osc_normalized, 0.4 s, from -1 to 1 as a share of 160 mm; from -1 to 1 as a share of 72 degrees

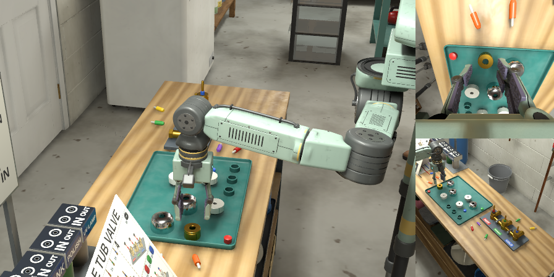R 590 375 77, 0 -1 -100, 98 21 0, 52. Camera 205 1430 869, 28 -84 -47, -95 -32 1

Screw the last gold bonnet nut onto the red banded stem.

[-0.004, 0.012, -0.032, 0.003, 0.001, 0.002, 0.14]
